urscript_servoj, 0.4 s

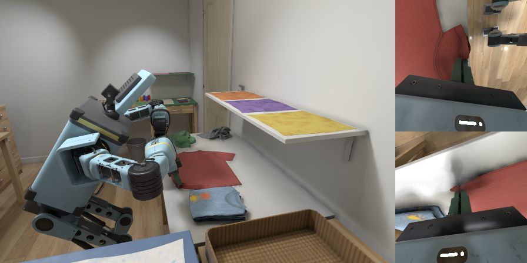R joints 133 55 -95 137 -104 86 -94, 437 -212 30, 31 -1 -95, 5 100 0, 3. L joints 135 27 -94 124 98 -85 -12, 380 66 29, -1 0 -100, -94 33 1, 3. Torso joints 274. Base. Camera 317 -1131 598, 21 92 -33, 97 -23 -1
servoj([2.3222, 0.9654, -1.6497, 2.3945, -1.8078, 1.5067, -1.6482]) # right
rq_move(248) # right
servoj([2.3533, 0.4628, -1.6466, 2.1726, 1.7084, -1.4840, -0.2071]) # left
rq_move(249) # left
set_torso([0.274])
set_base([0.000, 0.000, 0.0000])

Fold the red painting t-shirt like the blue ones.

servoj([2.3465, 0.9378, -1.6051, 2.2654, -1.6053, 1.5423, -1.7536]) # right
rq_move(255) # right
servoj([2.3869, 0.4566, -1.5844, 2.0680, 1.8352, -1.5549, -0.2966]) # left
rq_move(255) # left
